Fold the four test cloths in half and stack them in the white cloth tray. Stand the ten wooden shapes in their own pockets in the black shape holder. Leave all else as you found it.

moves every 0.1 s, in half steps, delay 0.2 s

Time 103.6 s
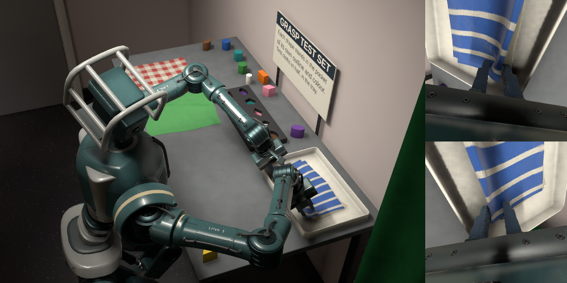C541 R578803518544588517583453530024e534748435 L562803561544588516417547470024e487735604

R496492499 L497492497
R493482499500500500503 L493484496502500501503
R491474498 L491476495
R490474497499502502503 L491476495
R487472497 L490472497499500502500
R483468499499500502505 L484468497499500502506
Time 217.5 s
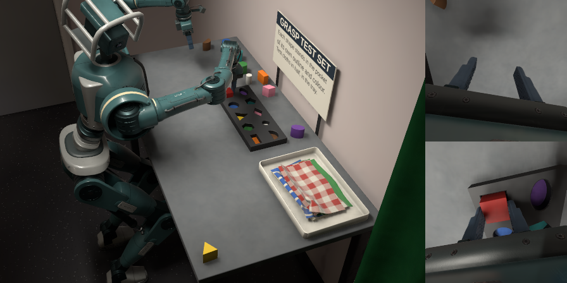C541 R515802677499600499593501537039e502746602 L476777736516599506516503401066e396737752

R500500500500500500515
hold
hold
hold
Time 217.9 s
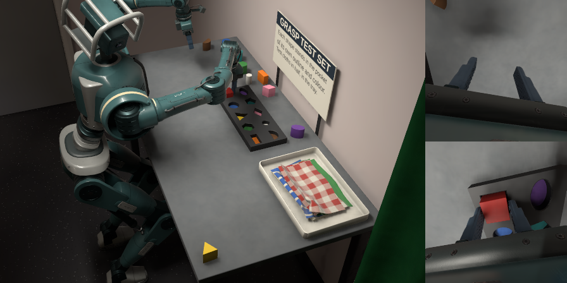C541 R515802677499600499593501537048e502746602 L476777736516599506516503401066e396737752

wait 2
R500488500 L504500501
R500474500 L507502504
R500458500 L513504506
R501448498500502500500 L518506507
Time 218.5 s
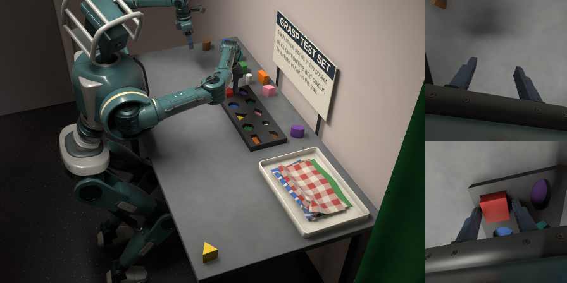C541 R515800677499600499593501537054e502745602 L477777736516599506516503401066e396737752

R512444492501510498500 L526506509
R521446484503520497500 L531508513
R530466473504530495500 L534508512500500497500
R537486468507536495500 L530508511
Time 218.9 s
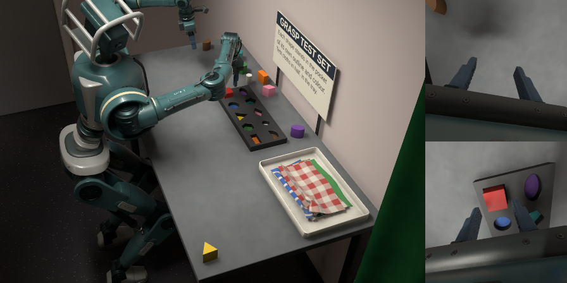C541 R516790676500600500594500533054e502740600 L481778738516599506516503401066e401736751

R541498466507538495500 L528506510501502496500
R541502466505538494500e513494462 L528508510
R540504468505538494500e511492462 L528508510500502497500
R538502466505538494500 L528508510500500497500
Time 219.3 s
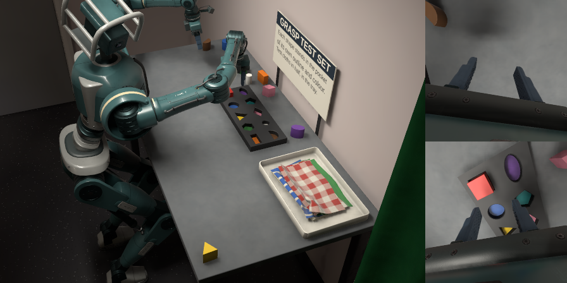C541 R524787669504600504600496508054e506739592 L488779740518598506515503401066e405736751

R539502465505538494500 L528506510500500497500
R539502465505536494500 L528506510500500497500
R542502465507538495500 L528508510500500497500
R539502465507538495500 L528508510501502496500
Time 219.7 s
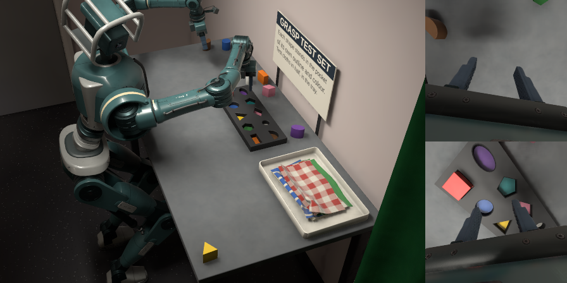C541 R532787663510599506598491480054e508738584 L493781743520598505515502401066e409736750

R539502465506538492500 L528506510e517496496
R539502465506538492500 L526506509500500497500e518492494
R541502463505538494500 L528506510500500497500
R541502463505538494500 L527508512500502497500
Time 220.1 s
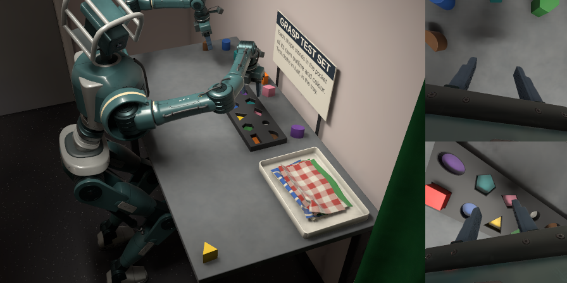C541 R540788656517598508588489454054e509738578 L499782745522598505514502401066e413735749

R539502465505536494500 L528508510500502497500
R539502465505536494500 L528508510500500497500
R539502465507538495500e501494480 L528506510500500497500
R541502463508538494500 L528508510500500497500
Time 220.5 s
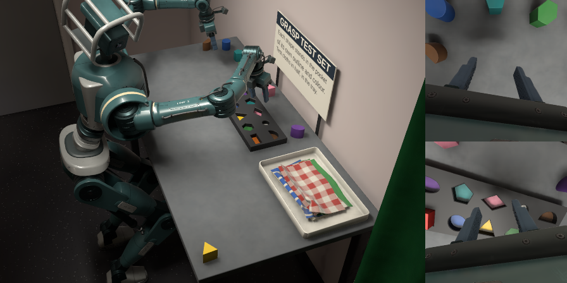C541 R549788648523597507572488432054e510739573 L505784747523597504514501401066e418736748

R541500463506538492500 L528506510501502496500
R539502462505538494500 L526506509
R539502462505538494500 L528506510500500497500
R539502462505538494500 L528508510500500497500
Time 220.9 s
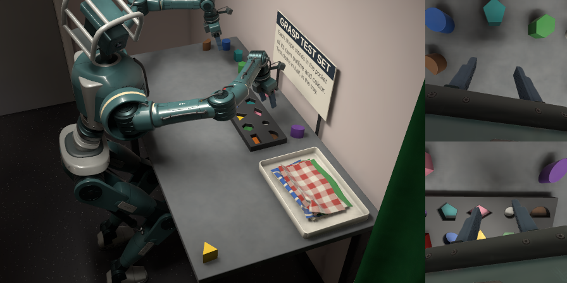C541 R557788641529596505550489414054e510738569 L511785749526597504513501401066e422737746

R541502463505538494500 L528508510500500497500
R539502465505538494500 L526508509500502497500
R539502462506538492500 L528508510500502497500
R539502462506538492500 L528506510501500496500
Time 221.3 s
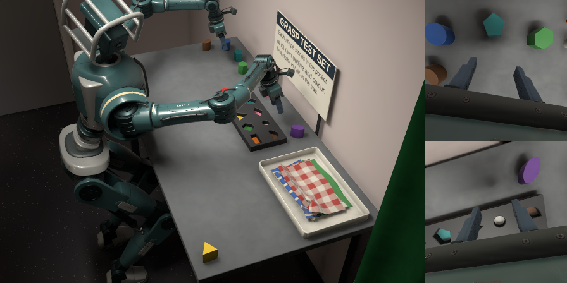C541 R566788634534594501525492403054e510739567 L516787751527596504513500401066e427738744

R538502464508536494500 L528506510501500496500
R536502465507536495500 L525506510
R531500469504532495500e497498500 L522506508500500497500
R526500475504526495500e499492504 L521506507
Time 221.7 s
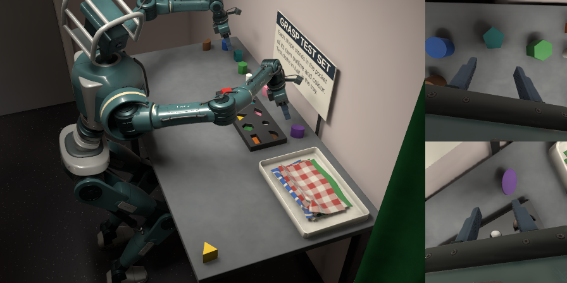C541 R574789626538593496498497400054e510741566 L522788753529595504512500401066e432739742

R519500480504520495500e500498500 L515504507
R517500483503516497500 L512502505
hold
hold
